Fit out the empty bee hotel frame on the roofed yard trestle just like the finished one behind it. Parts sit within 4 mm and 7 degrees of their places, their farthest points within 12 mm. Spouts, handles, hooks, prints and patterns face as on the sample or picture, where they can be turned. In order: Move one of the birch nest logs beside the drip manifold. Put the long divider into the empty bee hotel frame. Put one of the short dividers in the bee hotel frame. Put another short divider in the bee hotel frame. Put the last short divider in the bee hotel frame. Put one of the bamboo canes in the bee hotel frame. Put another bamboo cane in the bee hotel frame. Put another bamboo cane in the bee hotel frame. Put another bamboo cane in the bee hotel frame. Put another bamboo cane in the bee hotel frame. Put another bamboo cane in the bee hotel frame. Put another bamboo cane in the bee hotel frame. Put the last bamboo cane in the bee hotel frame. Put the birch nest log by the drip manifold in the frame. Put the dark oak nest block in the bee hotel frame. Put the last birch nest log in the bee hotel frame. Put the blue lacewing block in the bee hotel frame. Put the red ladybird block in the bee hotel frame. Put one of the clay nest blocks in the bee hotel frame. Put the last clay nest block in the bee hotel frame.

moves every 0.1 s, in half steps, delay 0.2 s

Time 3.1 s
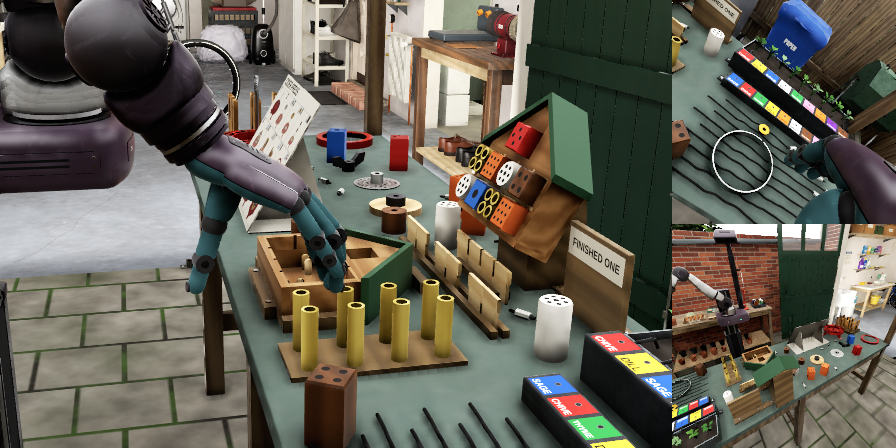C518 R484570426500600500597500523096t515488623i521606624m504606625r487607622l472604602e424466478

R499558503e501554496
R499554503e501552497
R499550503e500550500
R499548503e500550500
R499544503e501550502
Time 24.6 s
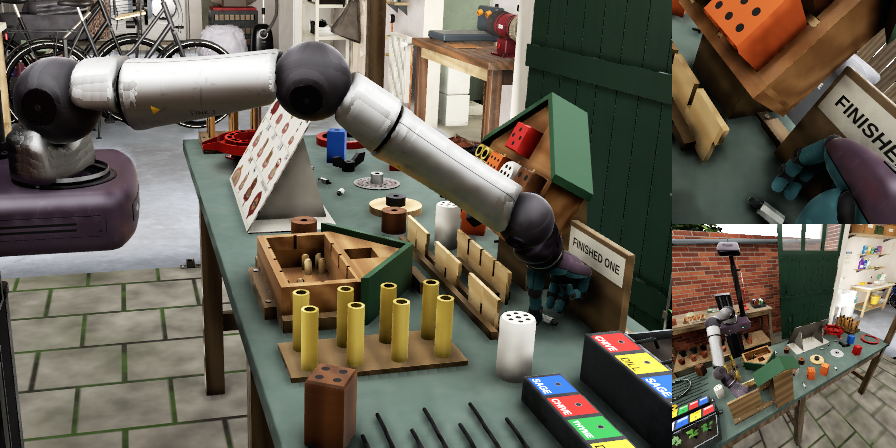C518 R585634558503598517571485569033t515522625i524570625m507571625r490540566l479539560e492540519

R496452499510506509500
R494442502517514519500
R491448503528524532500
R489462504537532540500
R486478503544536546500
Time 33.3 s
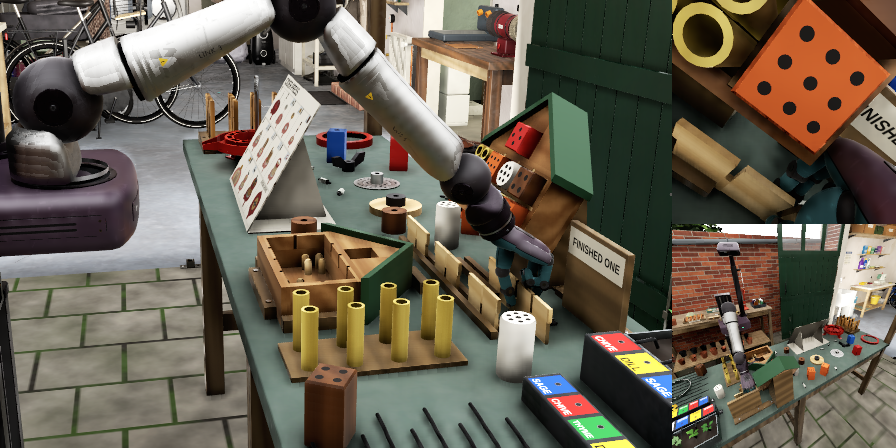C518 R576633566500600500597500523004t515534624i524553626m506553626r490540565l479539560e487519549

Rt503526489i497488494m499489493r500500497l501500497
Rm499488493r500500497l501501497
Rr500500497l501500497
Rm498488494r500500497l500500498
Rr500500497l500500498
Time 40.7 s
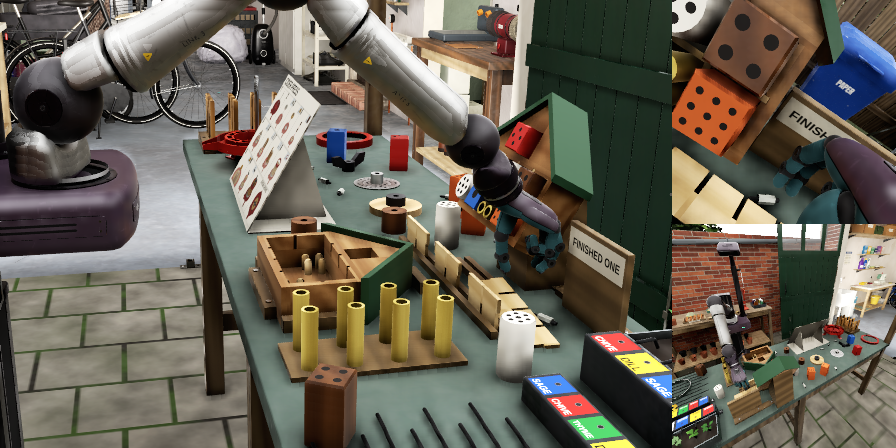C518 R574615558497600510597500523040t515520624i524574625m507575625r490540566l479539559e483507530

hold
hold
R498498501
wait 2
R500506506501502508500t501502500i500498500m500499500
R505516513500502517500t501507499i499496499m500497499r500500498l500500499
R512532528499504532500t500502500i500498500m500499500r500499500l501500500e526554567
R517542536498504543500t500499500i500501500
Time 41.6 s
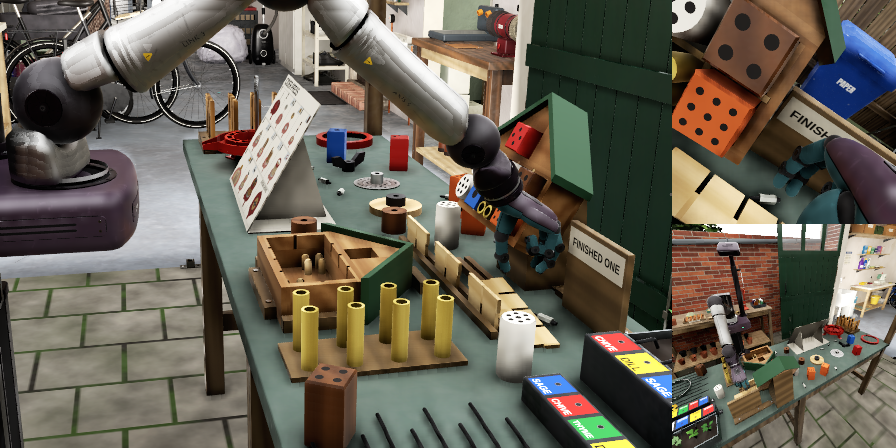C518 R574616559495599510597503523038t515521624i524573625m507574625r490540566l479539559e483507531

R515550542498506543500t500496501r500500501l500500501
R511550537499504534500
R504550528498502520500
R501546521
R498538513
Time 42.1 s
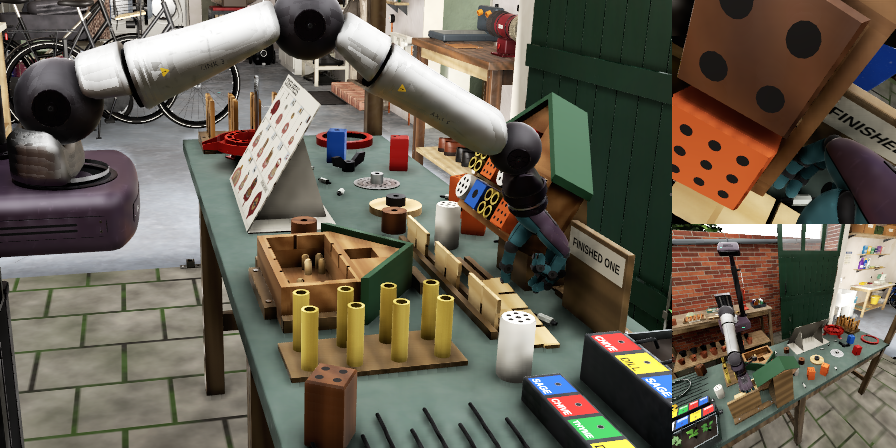C518 R576626567468594510593530520038t515520624i524573625m507573625r490540566l478539560e490524544

R498530507
R497524503
R498518501
R497510499
R497504497
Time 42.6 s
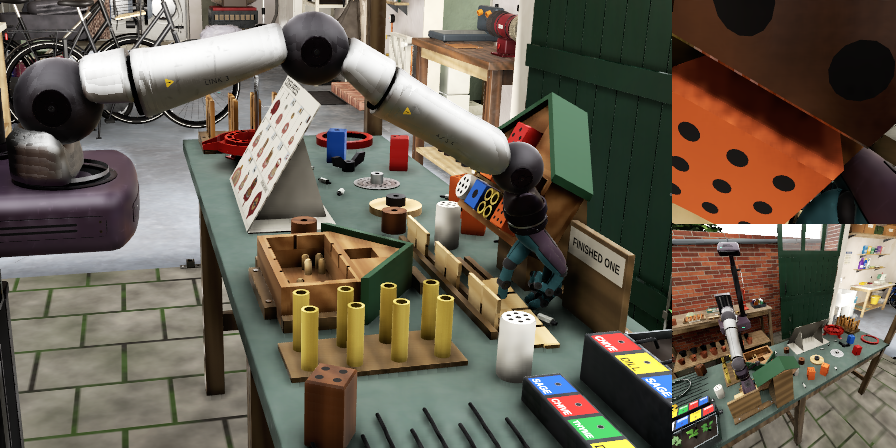C518 R576633569466594509593532519039t515520624i524573625m507573625r490540566l478539560e492533546

R492498496
R488498496
R486498496
R486498496
R486498496
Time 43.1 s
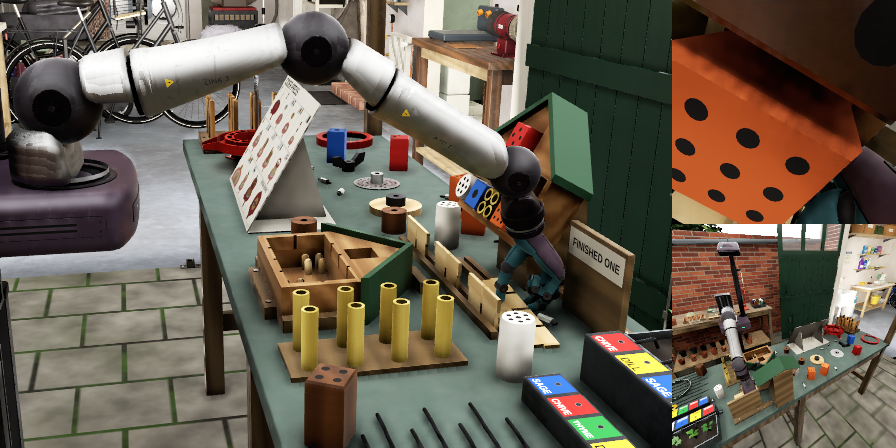C518 R575634569466594509593531520039t515520624i524573625m507573625r490540566l478539560e492533546

R488498496
R492496496
R495494498
R497492497m500498500
R495490498i500499500
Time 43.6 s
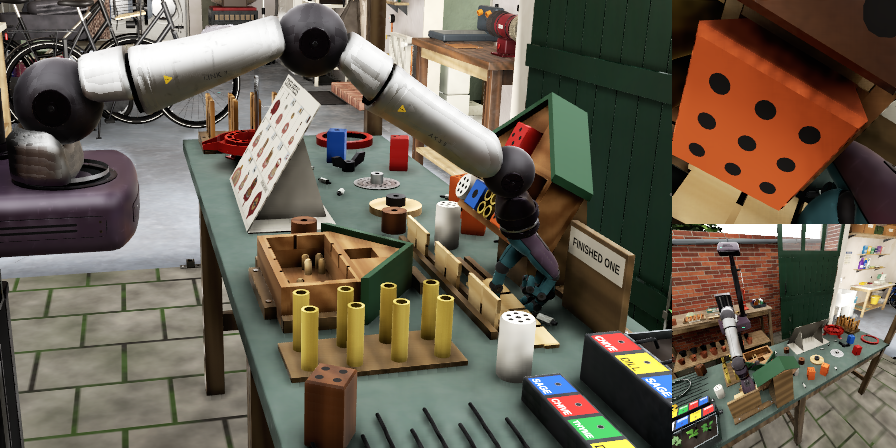C518 R573634568466594509593531519040t515520624i524574625m507575625r490540566l478539560e491530546

R495490498
R493488498
R493486498i500498500m499497499
R490486497m499496499
R489486498i499497500
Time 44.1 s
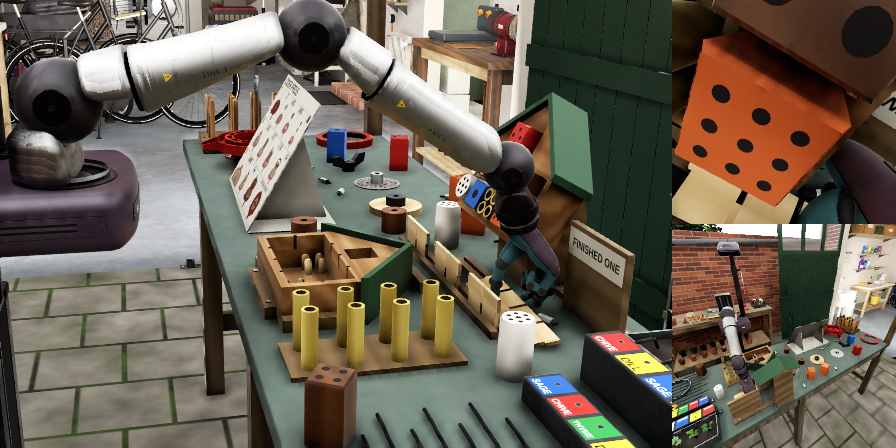C518 R573632568467594509593531519040t515520624i524575625m507575626r490540566l478539560e491528545

R489484498i499499500m500498500
R490482497m500501500
R490486497i500501500
R492492496
hold
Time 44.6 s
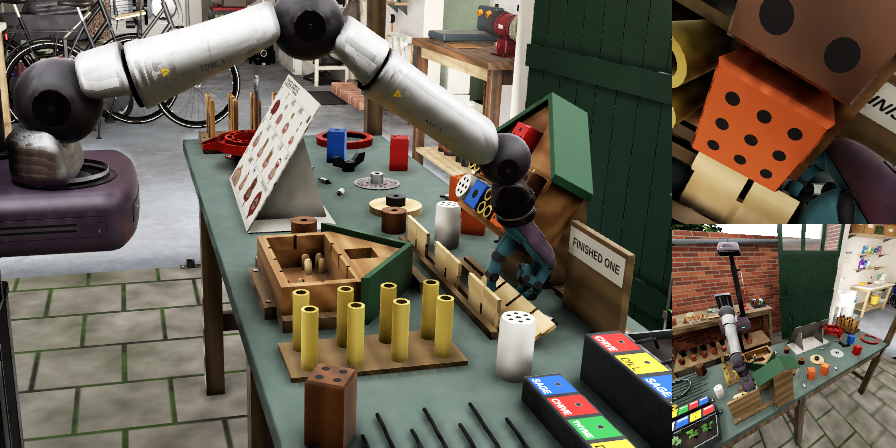C518 R571629568466594509593531519038t515520624i523573626m506572625r490540566l478539560e490524545

hold
hold
Rt500512500i500488500m500489500
hold
Rt500502500i500498500m500499500
Rt500508498i500496499m500497499r500500499l501500499
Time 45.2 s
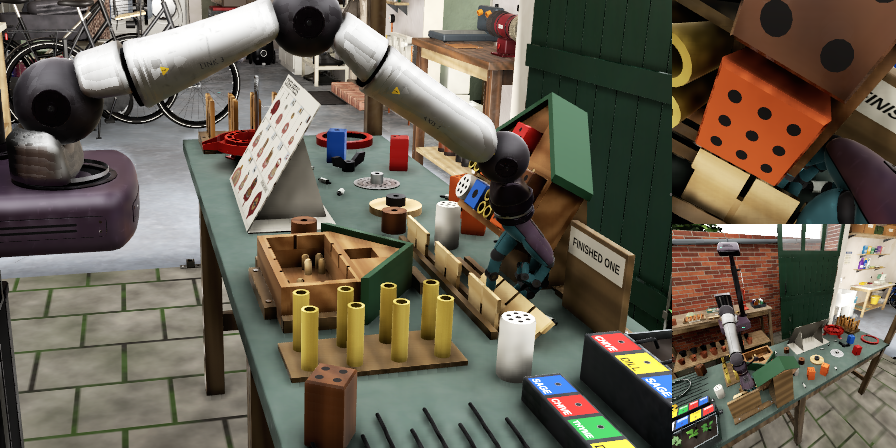C518 R571629568466594509593531519028t515525625i524568626m506568625r490540566l478539560e489523545

Rt500502499m500499500r500500499l501500500
Rt501510497i499491498m500493498r500500498l501500498
Rt501514496i499491498m500492498r500500497l500500497
Rt501515495i499491497m500492497r500500497l501500497
Rt499492503i501504502m500502502r500500502l500500502
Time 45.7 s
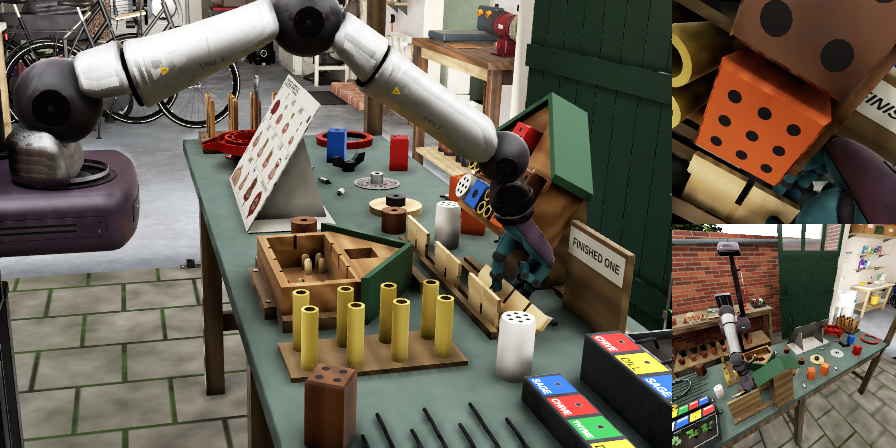C518 R571629568466594509593531519010t516535622i523559624m506561624r490540565l479539558e489523545

Rt500496501i500501500m500502501r500500502l500500502
Rt500504499i499497499m500498500r500501499l500501500
Rt500497501i500502500m500501501r500500501l500500501
R497498499
Rt499493502r500500502
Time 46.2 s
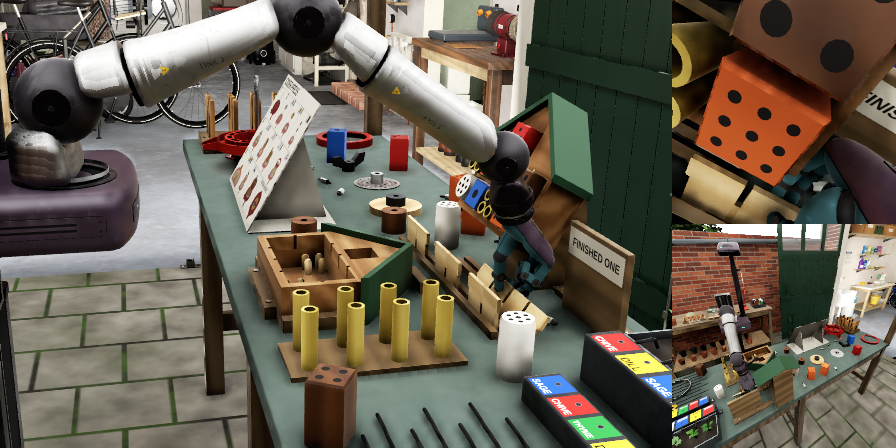C518 R571629568466594509593532519005t516538622i523558624m506558624r490540564l479540558e489523545

R495496498t500497501
R493496498
R490496497500498500500
R490498495t500501500
R490498495500496500500
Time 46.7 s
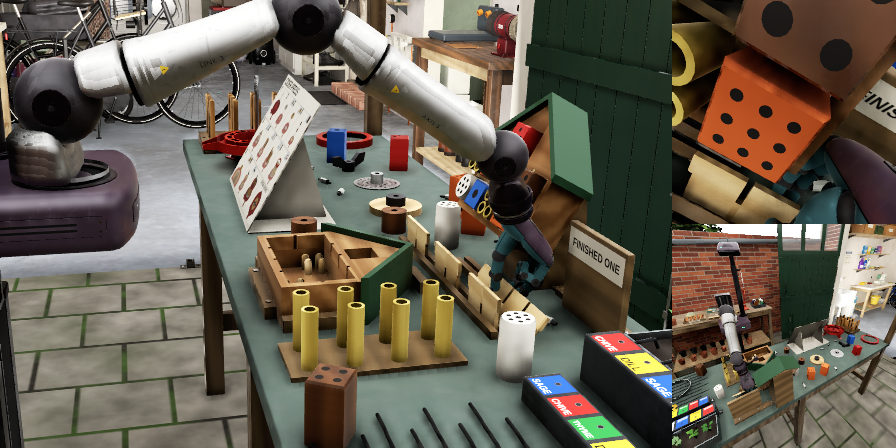C518 R570628568466594509593531520015t515531624i523561625m506561625r490540566l479539559e489523545

R490498495
hold
R493498498
hold
hold
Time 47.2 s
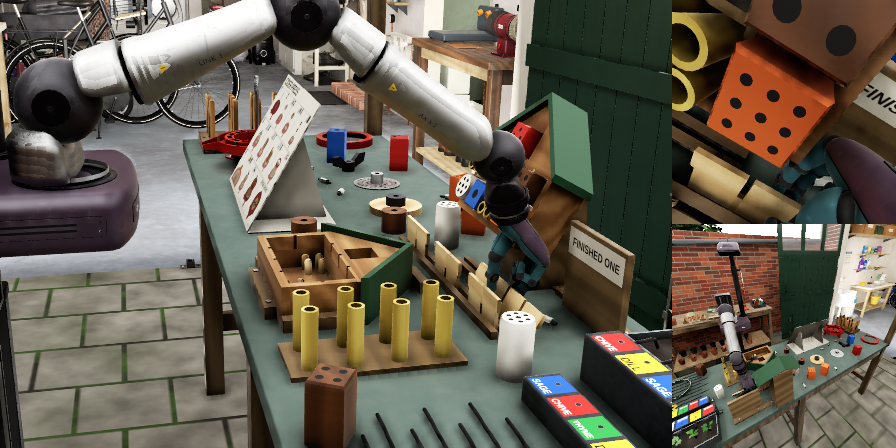C518 R569628567466594508592532521014t515532624i523561625m506561625r490540566l479539559e489521544

R497498499
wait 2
Rt500505500i500496500m500495500
hold
Rt500505500i500496500m500494500
Rt500505500i500496500m500494500
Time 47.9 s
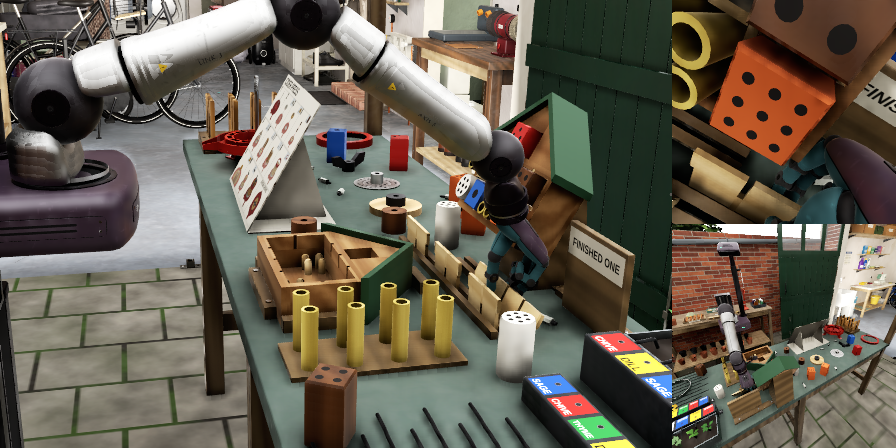C518 R568628567466594508592532521010t515535625i523560625m506559626r490540566l479539559e489521544

Rt500503500i500496501m500499500
Rt500500499i500496500
Rt500502499i500495500m500498499
Rt501512497i499496498m500493497r500500499l500500499
Rt502520494i498493497m500490496r500500497l501500497
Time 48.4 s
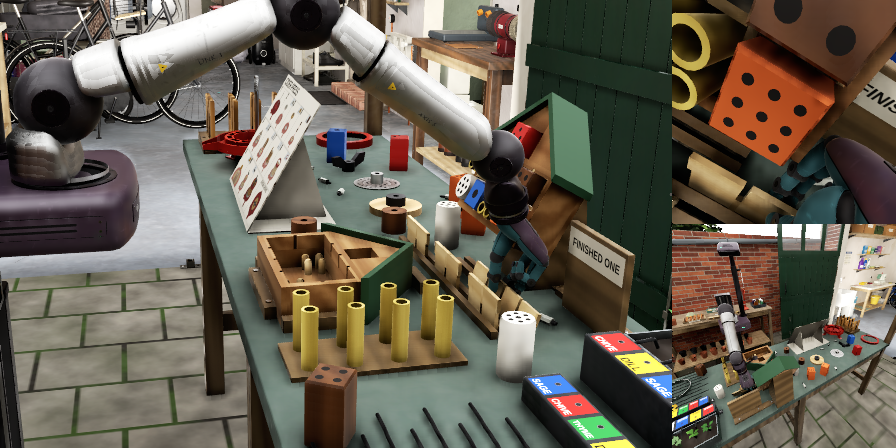C518 R568628567466594508592532521004t515536625i524555626m506556626r490540566l479539559e489521544

R497498499500498500500t502524491i498492496m499489495
Ri498490495r500500497l501501497
Rm499488494r500500497l501501497
hold
Rt502521492r500500497l500500498
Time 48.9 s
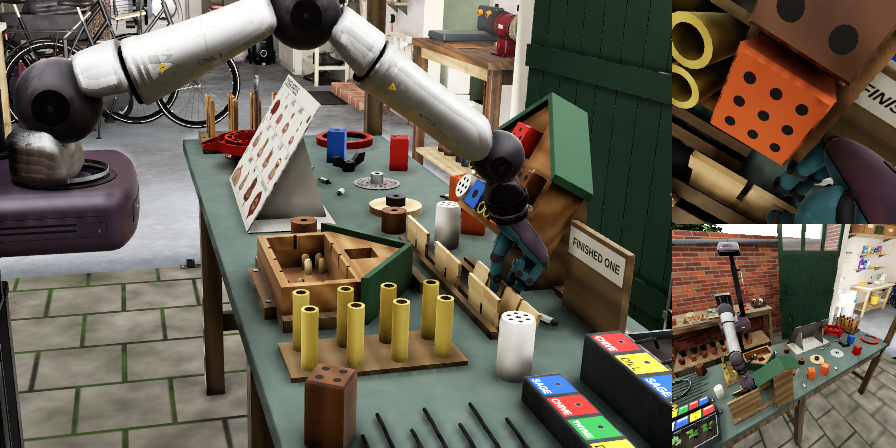C518 R568628567466594508592532522001t515539625i524555625m506555626r490540562l479540556e489521544

hold
Rr500501497l500500498
hold
hold
R502492495501500497500r499501498l500501499
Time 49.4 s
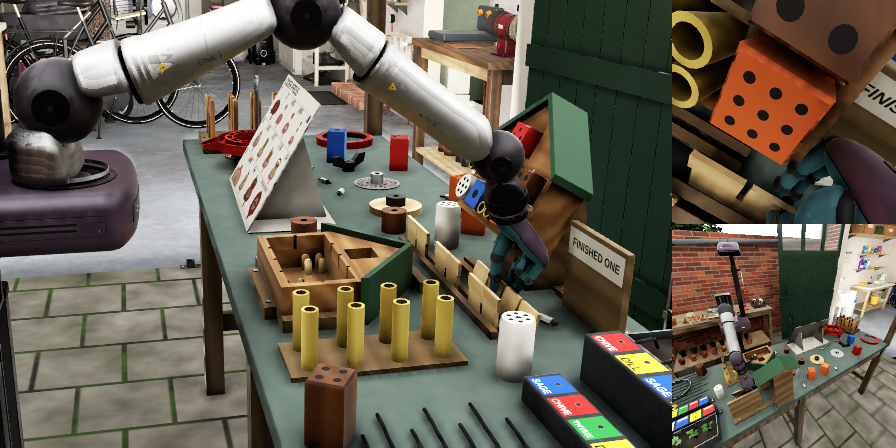C518 R568628567466594508592532522001t516539625i524555625m508554626r490541558l479540553e489521544

R506488487502500495500
R510486473505502483500
R509490459506502475500i498491496r500502499l500501499
R508492451508500468500
R508492451509500465500
R514494461508500468500
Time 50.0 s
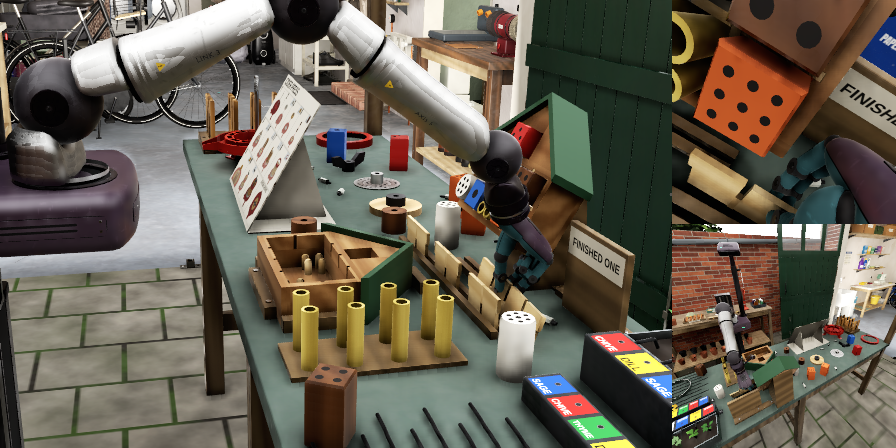C518 R570627563474596510595524522001t516539625i524555625m508554626r490542556l478541551e488518540

R522496473507500472500
R527498486505500479500
R525498493504500486500
R516496498501500491500
R506498500501500496500
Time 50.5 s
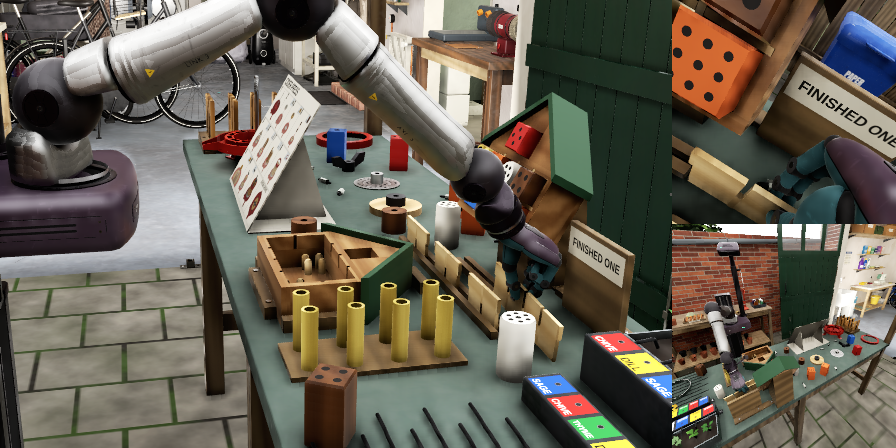C518 R575626556496599515597501523001t516539625i524555625m508554626r490543556l478542551e487516524

Rt502521491m497487493
hold
hold
R496504501496498499500
R495508504490496501500m500489494
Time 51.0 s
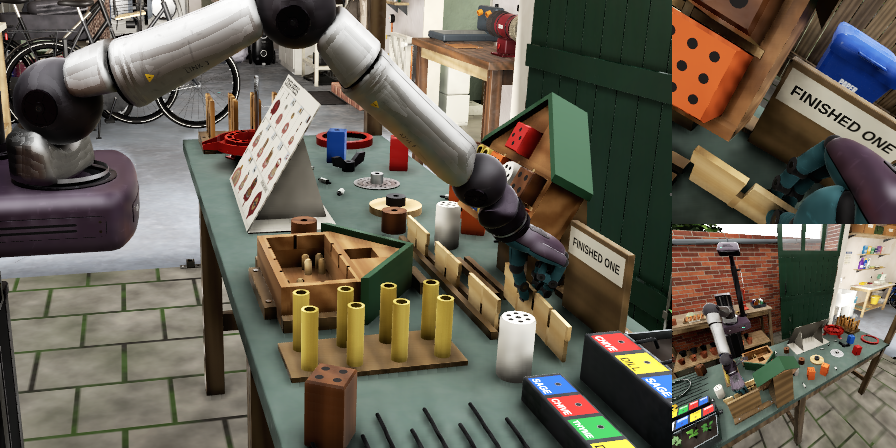C518 R578626555499599516597497523001t516539625i524555625m506554626r490543556l478542551e487518522

R495510504
R497508503494498500500
hold
hold
Rm497488494
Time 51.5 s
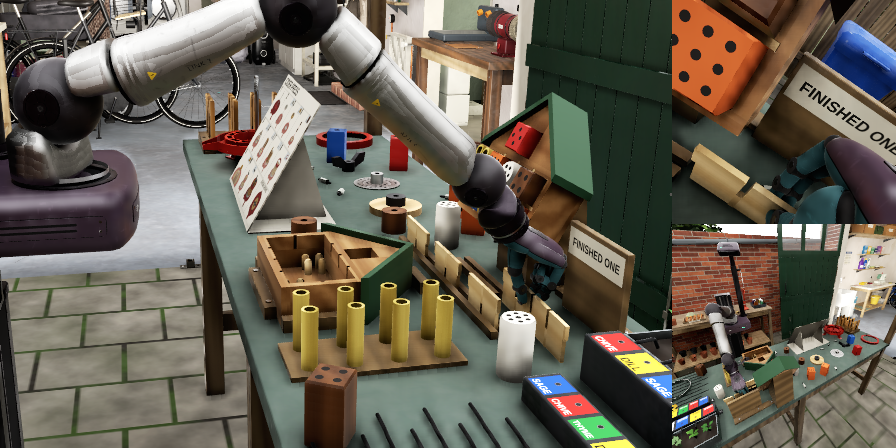C518 R577628556499599512597498525001t516539625i524555625m508554626r490543556l478542551e488518525

hold
hold
Rt501511497i499495499m500494497
Rt501500500i501500500m501499500
Rt500498500i500502500m501502500
Rt500496500i500504500m501504500
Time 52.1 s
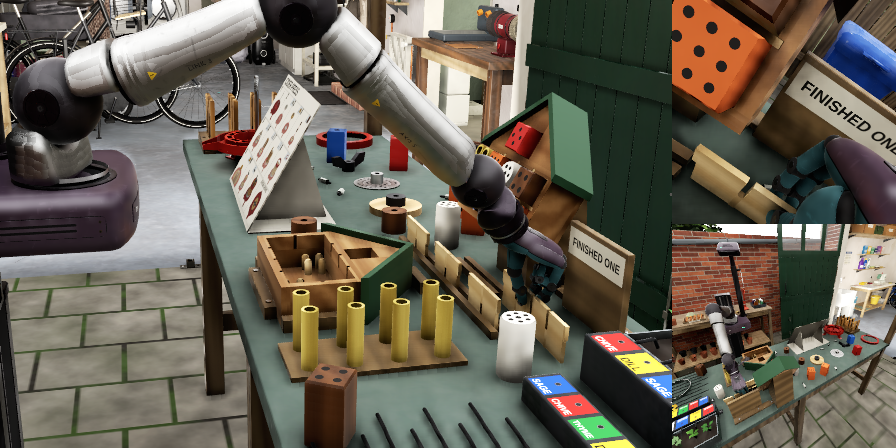C518 R577628556499599511597498525001t516539625i524555625m505554626r490543556l478542551e488518526

Rt500493499i501509499m501510499r500499502l500499501
Rt499493499i499508500r500496504l501497503
Rt499496499i499504500m500505499r500499505l501498505
Rt499499500m500501500r500499503
Rr500501505l500500502
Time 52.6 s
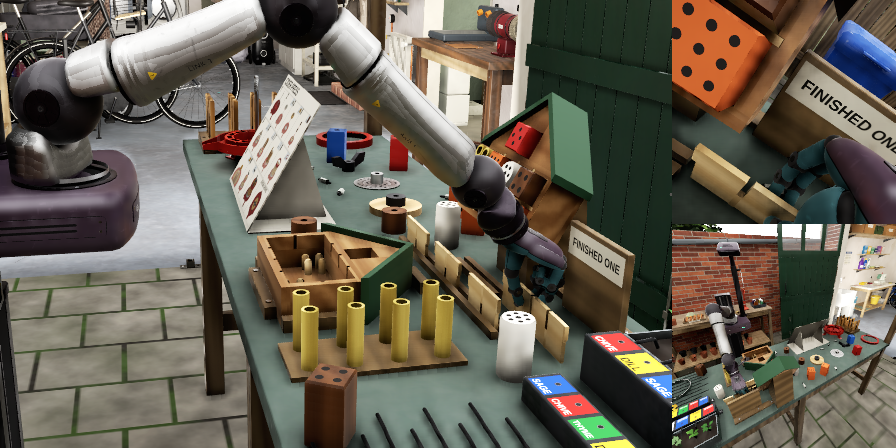C518 R577628556499599511597498525016t516532624i525563625m507563625r490542558l478540552e488518526

Rl500501503
Rl500500503
Rr500500502
hold
Rr500499501l501500501
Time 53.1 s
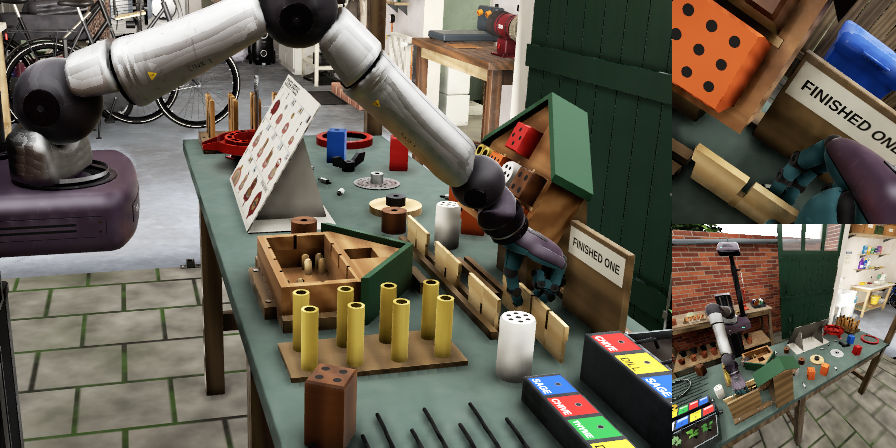C518 R577628556499599511597498525018t515530624i524564625m507564625r490541564l478540558e488518526

Rr500499501
hold
R499502496498502501500
R500504489492504501500
R501508485487506498500
R503512478482508498500
R502518480485508499500
R501522485489506500500
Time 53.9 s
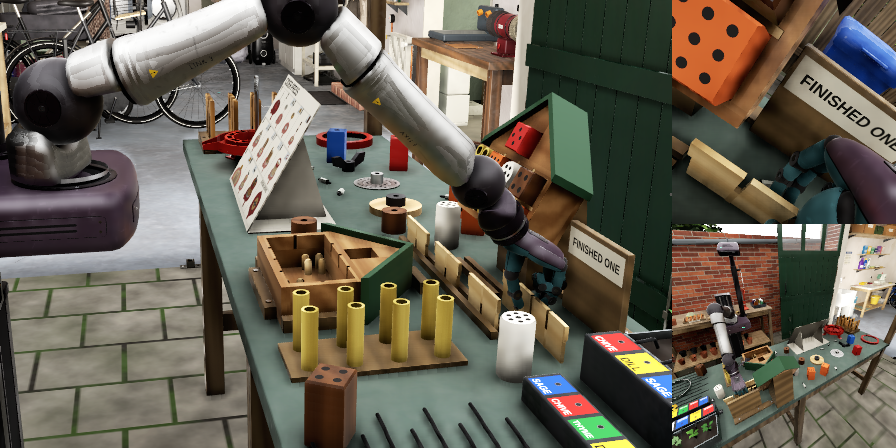C518 R577629554499600507597499523018t515530624i524564625m507564625r490540566l479539559e488518529

R500518494
R499510496
hold
hold
Rt500505500i500496500m499495500
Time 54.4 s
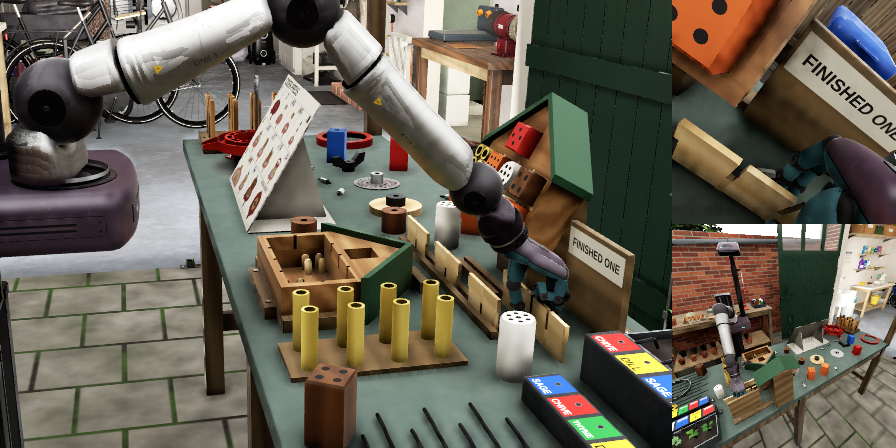C518 R578633551500600500598500519018t515530624i524564625m507564625r490540565l479539559e489519536

hold
Ri500496500m500495500
Rt500504500i500495500m500495500
Rt500504500m500495500
Rt500504500i500495500m500495500
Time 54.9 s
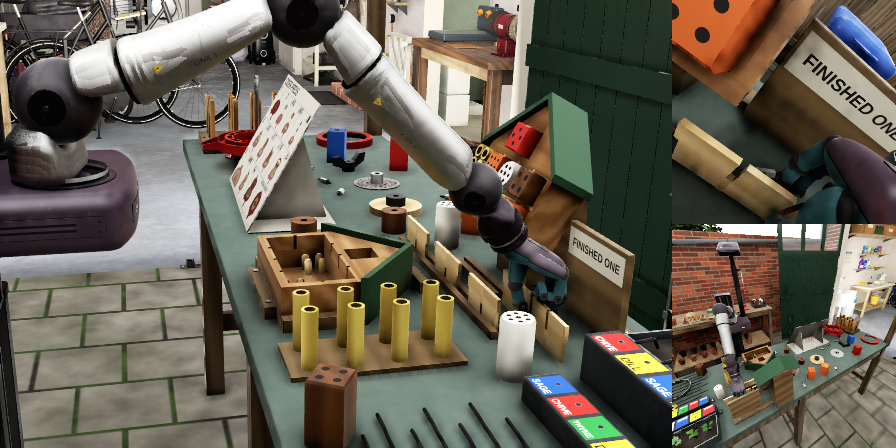C518 R578633551500600500598500519009t515535624i524559625m506559625r490540565l479539559e489519536

Rt500499500i500495500m500495500
Ri500495500m500500499
Rt500507498i499498499m500497498
Rt502519493i498495497m499493496r500500498l500500498
Rt503528488i497491495m499489494r500500497
